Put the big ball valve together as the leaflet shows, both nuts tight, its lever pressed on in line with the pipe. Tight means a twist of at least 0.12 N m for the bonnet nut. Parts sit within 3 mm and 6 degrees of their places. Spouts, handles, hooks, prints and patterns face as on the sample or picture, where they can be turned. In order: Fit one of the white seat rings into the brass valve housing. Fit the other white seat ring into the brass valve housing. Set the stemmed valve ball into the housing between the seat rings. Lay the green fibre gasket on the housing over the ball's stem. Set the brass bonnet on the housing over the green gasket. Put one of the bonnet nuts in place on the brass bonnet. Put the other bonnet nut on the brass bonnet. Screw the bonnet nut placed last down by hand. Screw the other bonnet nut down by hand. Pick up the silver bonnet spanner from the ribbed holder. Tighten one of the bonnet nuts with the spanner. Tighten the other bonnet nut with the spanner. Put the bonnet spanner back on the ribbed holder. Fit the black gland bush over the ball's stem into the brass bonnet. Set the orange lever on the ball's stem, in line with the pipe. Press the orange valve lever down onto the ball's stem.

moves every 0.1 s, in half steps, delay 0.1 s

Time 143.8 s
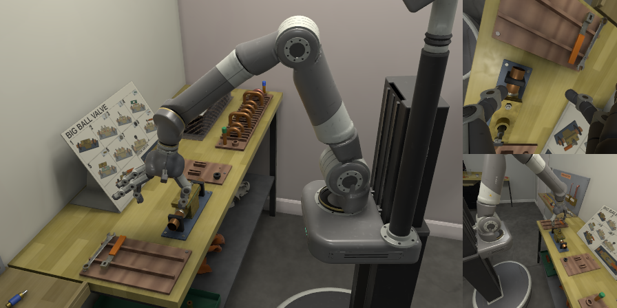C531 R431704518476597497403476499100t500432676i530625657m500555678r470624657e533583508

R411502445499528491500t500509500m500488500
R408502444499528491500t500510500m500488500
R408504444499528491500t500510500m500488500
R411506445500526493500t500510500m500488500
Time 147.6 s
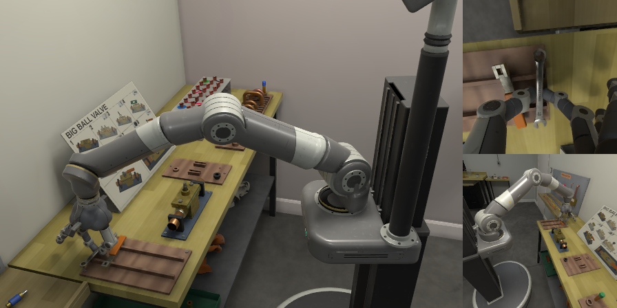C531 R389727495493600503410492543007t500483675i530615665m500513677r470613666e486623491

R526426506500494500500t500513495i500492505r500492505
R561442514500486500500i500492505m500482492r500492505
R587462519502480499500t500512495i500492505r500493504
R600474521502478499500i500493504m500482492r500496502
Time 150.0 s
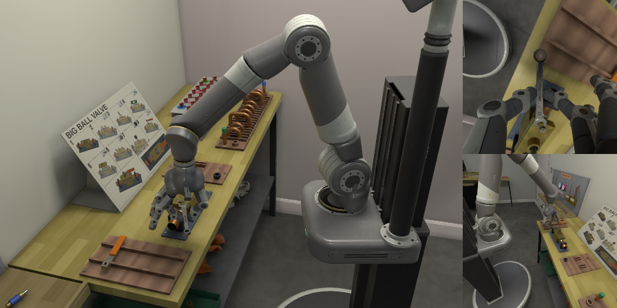C531 R454712509492600499401492487007t500483675i530595676m500514678r470594676e537582504

R494502513
R495500515
R494500513t500509496m500486494
hold
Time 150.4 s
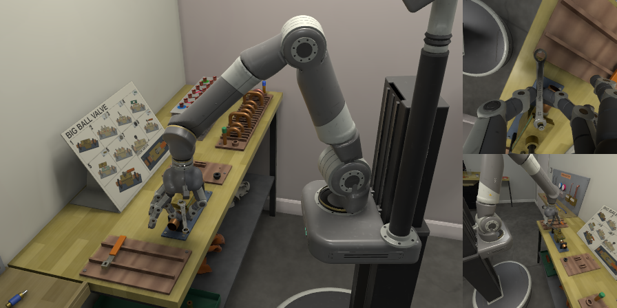C531 R452713512492600499401492487007t500483675i530595676m500514678r470594676e535583505

R499498503
hold
hold
R498500504t500510496m500485493
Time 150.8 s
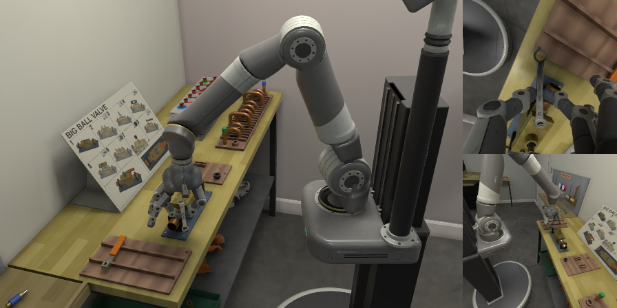C531 R452712513492600499401492487007t500483675i530595676m500514678r470594676e535583505

R495500507
R491500505500506500500
R488500500500516500500
R486500499500524500500t500511496m500484493
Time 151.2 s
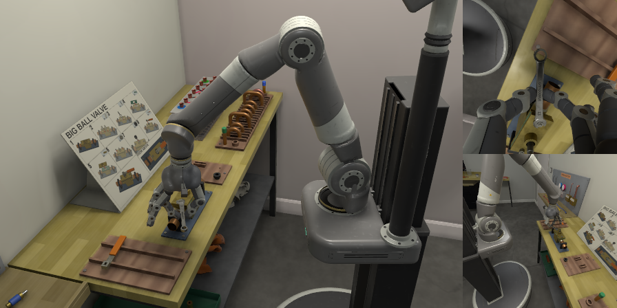C531 R451713514492600499401492489007t500483675i530595676m500513677r470594676e534583505

R484500500500528500500m500483493
R481500499501530502500
R480500502501530502500
R480498502500530500500
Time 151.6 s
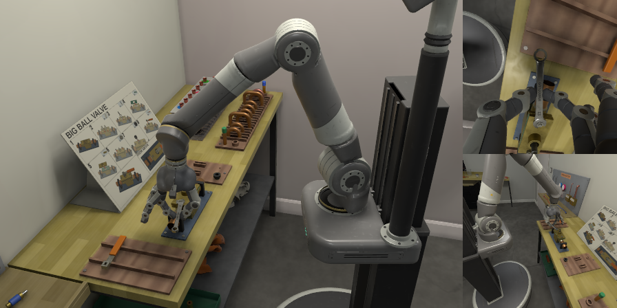C531 R447713513492600501401492509007t500483675i530595676m500513677r470594676e531584504

R481498504500530500500m500484493
R484500504500530500500e486506483
R482500505501530502500
R482500505501530502500t500510496m500485494
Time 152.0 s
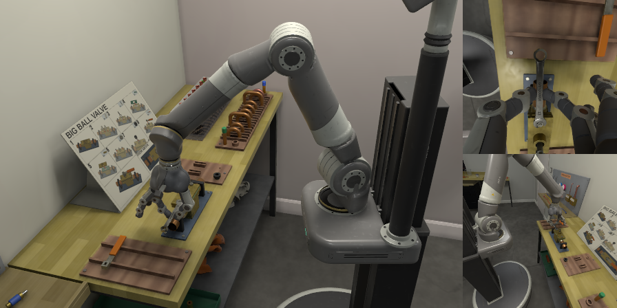C531 R443712514493600503406492532007t500483675i530595676m500513677r470594676e528586501

R482500508500530500500
R483500510500530500500
R486500508500528500500
R491498505500516500500
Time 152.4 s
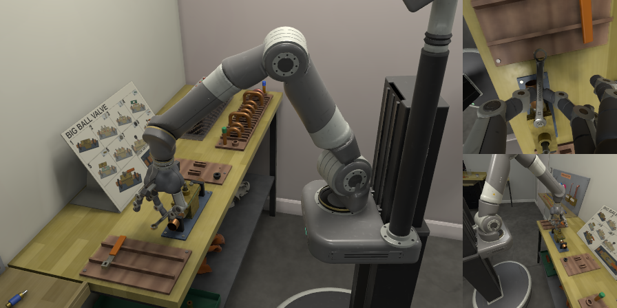C531 R439713516493600505416492554007t500483675i530595676m500514677r470594676e524588499

R499500503500504500500
Rm500486494
hold
R498500501500502500500
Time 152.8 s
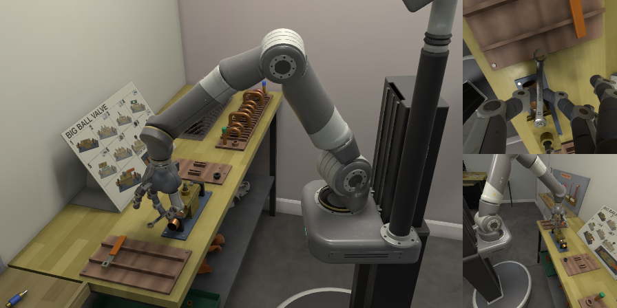C531 R438713516494600505420492560007t500483675i530595676m500514677r470594676e523588498

R492500507500516500500
R486500512500530500500
R483500514500534500500
R484500516501536502500
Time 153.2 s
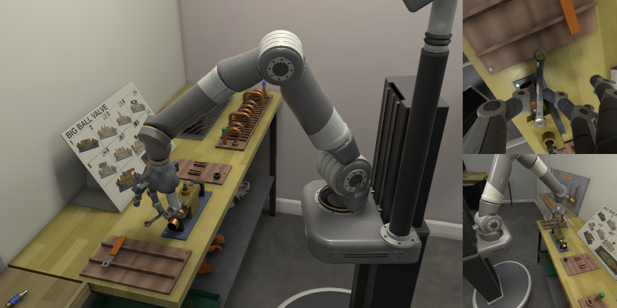C531 R436713518494600506428492569007t500483675i530595676m500514677r470594676e521589497

R487498517501536502500
R487498517500534500500
R488500519500534500500
R490500519500536500500
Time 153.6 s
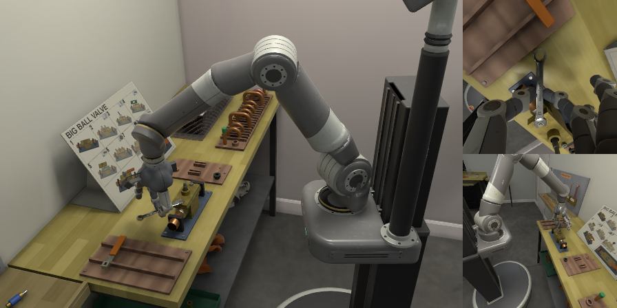C531 R433712521496600507449491586007t500483675i530595676m500514677r470594676e517592495

R491498521500536500500
R492500518500532500500
R495500512501520502500
hold
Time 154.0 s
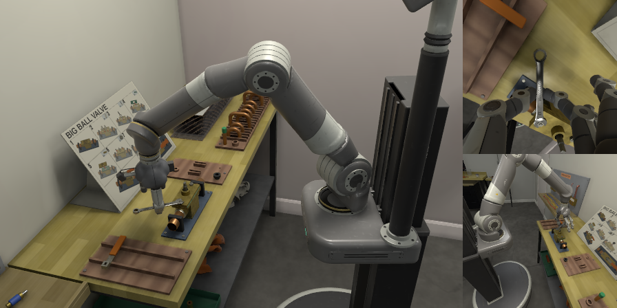C531 R431712525498600508474492596007t500483675i530595676m500514677r470594676e514594494

R503500501500500500500
hold
R501500502500502500500
R500498507500512500500
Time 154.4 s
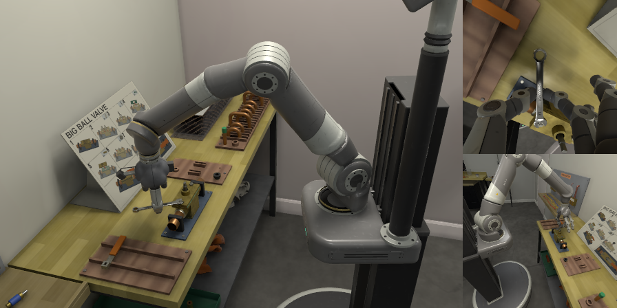C531 R431713526498600508477491597007t500483675i530595676m500514677r470594676e514594494

R497500515500522500500
R497500518500528500500
R498498517500530500500
R499500519500528500500
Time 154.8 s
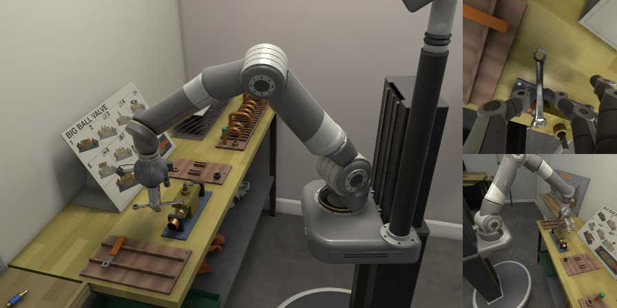C531 R430713528499600508492492599007t500483675i530595676m500514677r470594676e512595493

R500500521500528500500
R502500520500530500500
R503498517500526500500
R502500511500516500500
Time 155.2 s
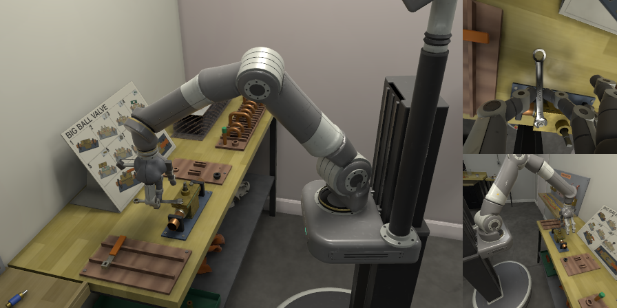C531 R430712532501600508514492599007t500483675i530595676m500514677r470594676e510597493

hold
hold
hold
R502498496502490499500
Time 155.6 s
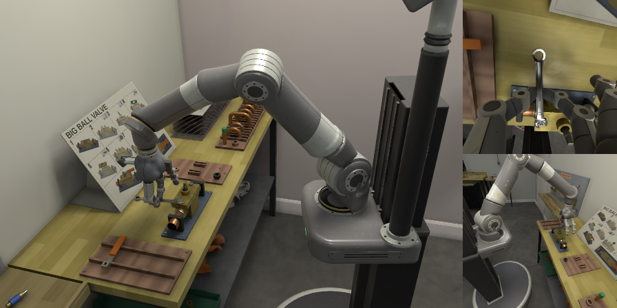C531 R430713533501600508521492597007t500483675i530595676m500514677r470594676e509598493

R502498492502484499500
R502500492500488500500
hold
R500500500
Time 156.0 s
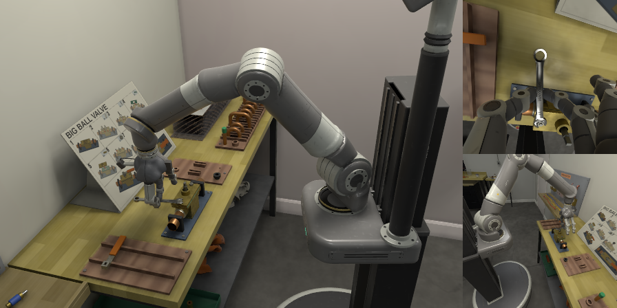C531 R430712532501600509514491599007t500483675i530595676m500514677r470594676e510597493

R499500498
R496500498
R494500497
R489500497
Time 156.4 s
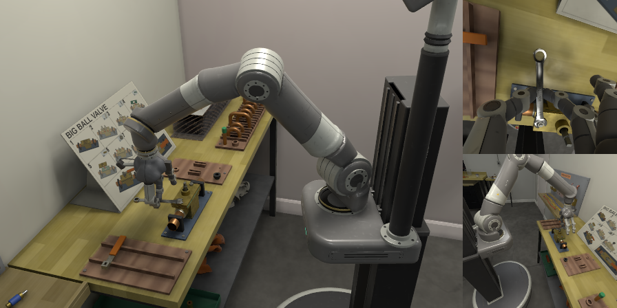C531 R429712532501600509513491599007t500483675i530595676m500514677r470594676e509598493

R487500498
R485498497
R486498496
R492500498
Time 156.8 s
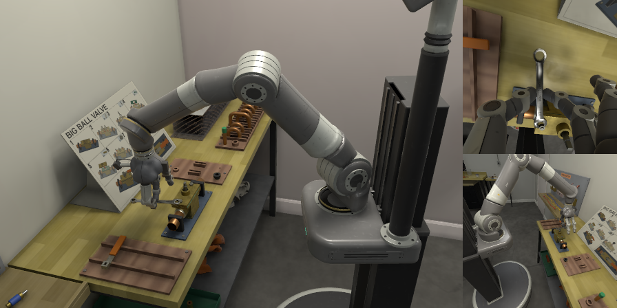C531 R427712532501600509513491599007t500483675i530595676m500514677r470594676e508599492

hold
hold
hold
R500486500
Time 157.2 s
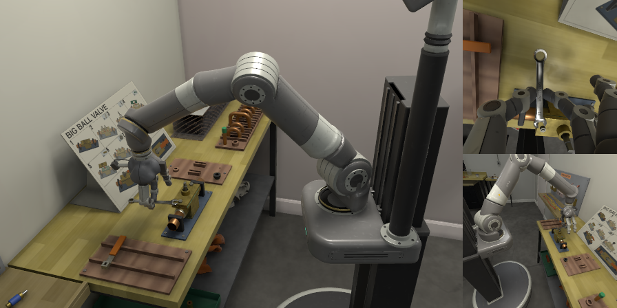C531 R425713531501600509513491599007t500483675i530595676m500514677r470594676e507600492

R500472500
R503450498500494500500
R509436495500484500500
R524446489500462500500
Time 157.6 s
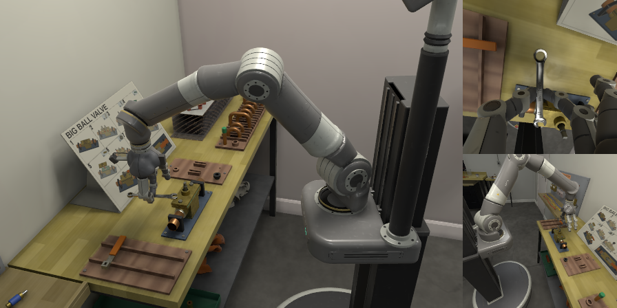C531 R426704531500600509510491599007t500483675i530595676m500514677r470594676e510597493

R537468481499438498500
R543482478499428498500
R544488477500426500500
R544492477500426500500
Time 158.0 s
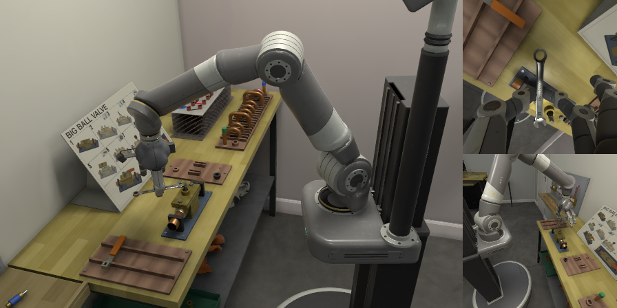C531 R434698527496600508463491593007t500483675i530595676m500514677r470594676e521589496

R543494478499426498500
R543496478501428497500
R543496478502428499500
R543494478499426498500
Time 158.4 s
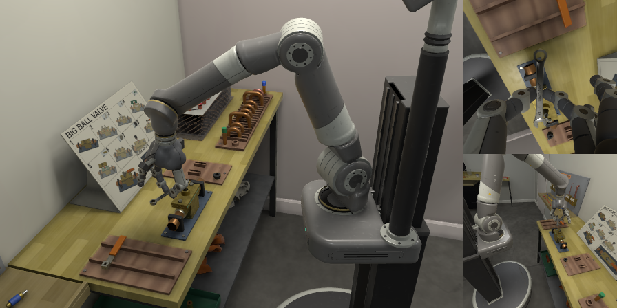C531 R443697521493600505419491558007t500483675i530595676m500514677r470594676e533583501

R544494480499426498500
R544496480499428498500
R543500478499426498500
R543512478499426498500
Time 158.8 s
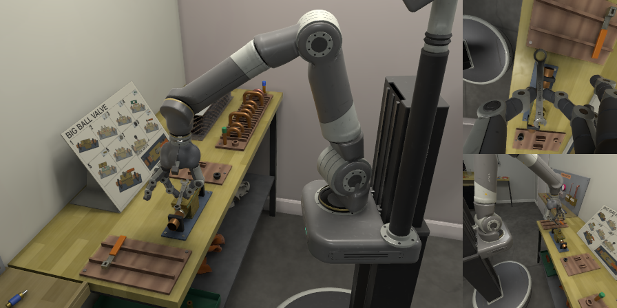C531 R453695516491600500400491504007t500483675i530595676m500514677r470594676e544580505

R539528480500432500500
R529550483500448500500
R520564491499466498500
R509556495499484498500
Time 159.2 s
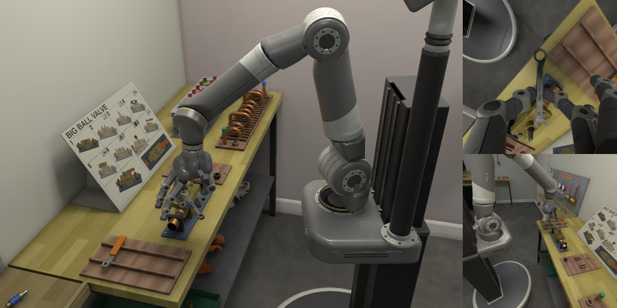C531 R461704512492600497409491459007t500483675i530595676m500514677r470594676e548579506

R502534499500496500500
R501514502
R500504500
R500500500
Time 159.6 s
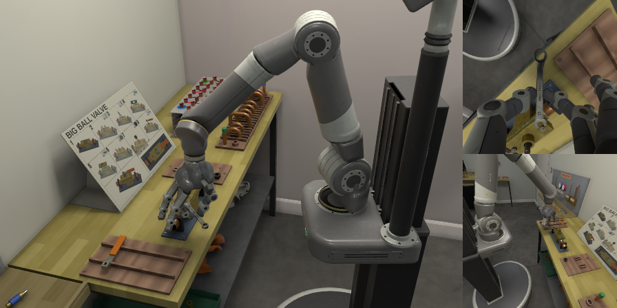C531 R461711512493600496411492455007t500483675i530595676m500514677r470594676e543580505

hold
R498500501500502500500
R493504500500508500500
R489508497501512502500
R488508500501508502500
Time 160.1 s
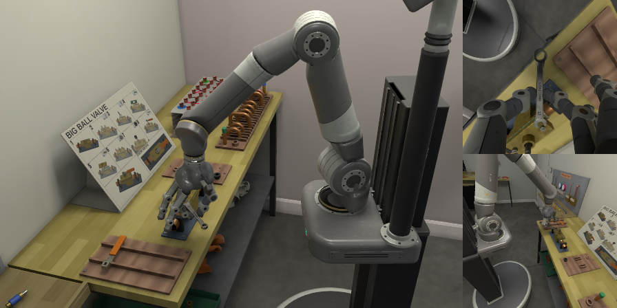C531 R461711512493600496410492458007t500483675i530595676m500514677r470594676e542580505

R491506505500504500500
R492504509
R491500512
R491500512
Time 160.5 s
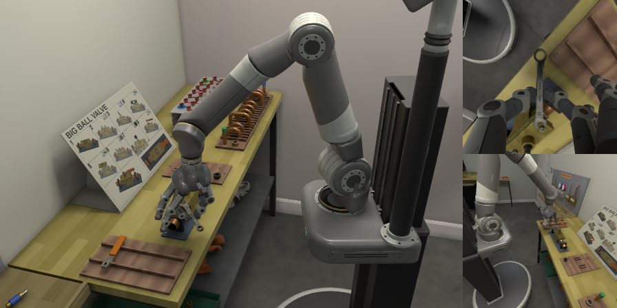C531 R458713513492600497408492462007t500483675i530595676m500514677r470594676e539581504

R493500511
R494500506
hold
hold
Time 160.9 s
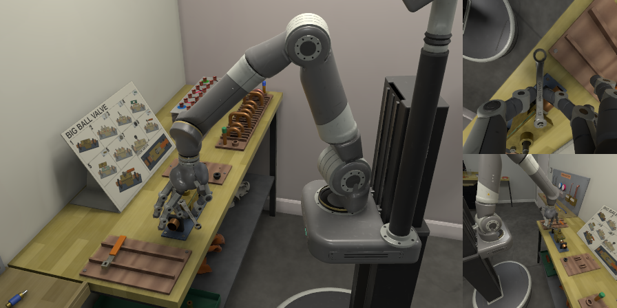C531 R457713515492600497408492462007t500483675i530595676m500514677r470594676e538581505

R498498504
R494498506
R492500502500508500500
R490500499500516500500
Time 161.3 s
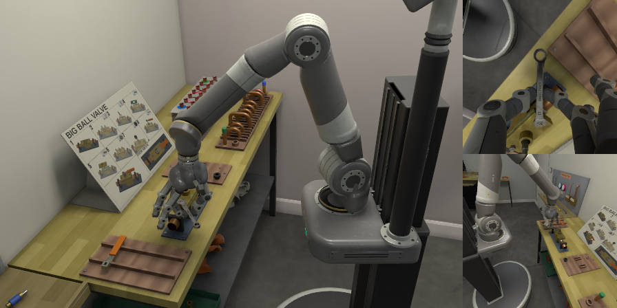C531 R456712515492600497408492462007t500483675i530595676m500514677r470594676e537582505

R484500496500526500500
R480500493500532500500
R478500494501536502500e486506480
R477500497501536502500
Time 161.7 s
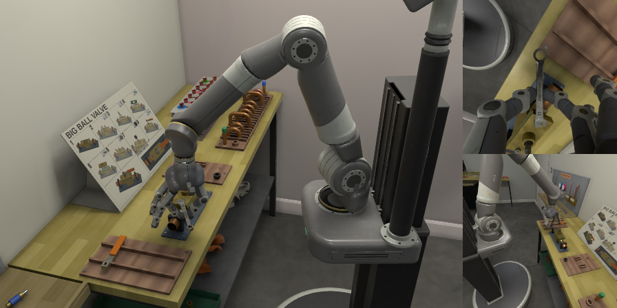C531 R453713514492600498403492479007t500483675i530595676m500514677r470594676e535582503

R476498498500536500500
R477500500500534500500
R487500501501520502500
hold
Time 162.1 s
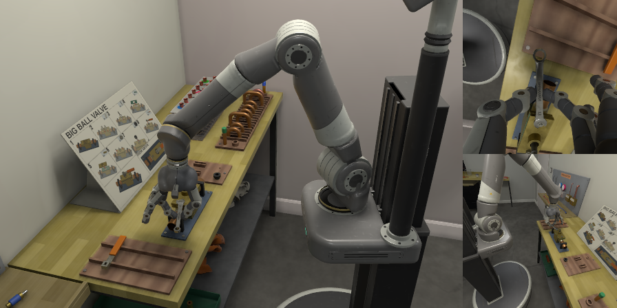C531 R448713513492600501401492507007t500483675i530595676m500514677r470594676e531584500

R499500503500500500500
R498500501
hold
R498500501500502500500
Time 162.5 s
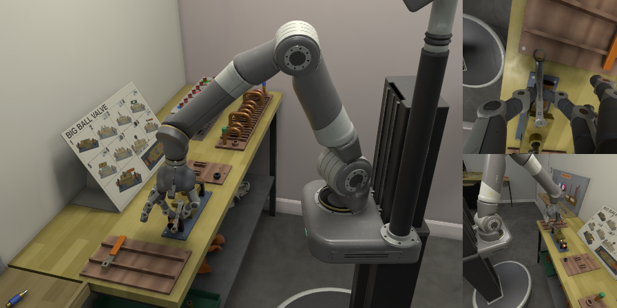C531 R447713513492600501401492510007t500483675i530595676m500513677r470594676e531584499

R490500503500514500500
R481500504500528500500
R477500504500534500500
R476500507500536500500
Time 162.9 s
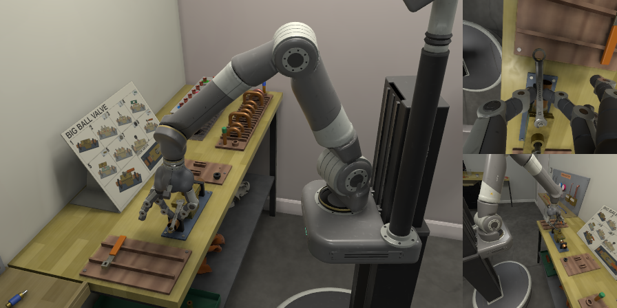C531 R446713514492600502403492521007t500483675i530595676m500513677r470594676e529585498

R477500508501536502500
R477498508501534502500
R478498510500534500500
R479500512500536500500
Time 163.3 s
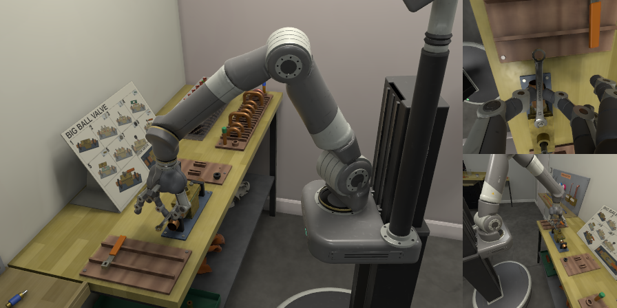C531 R441712515493600504412492546007t500483675i530595676m500513677r470594676e525587495

R478500515501536502500
R481500515501532502500
R488500511500520500500
hold
